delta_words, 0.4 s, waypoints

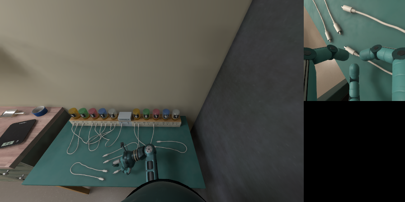R -204 753 204, -61 79 -10, 76 61 20, 22, tips 0 -19 137, 17 10 136, -17 10 136. Base. Head 17 43. Camera 801, 0 68 73, 100 0 0

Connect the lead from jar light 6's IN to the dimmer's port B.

R down 3 near 12 tipnear 2 ccw 9 tipright 3t500500500i500500500m500500500 B500500500 E499500
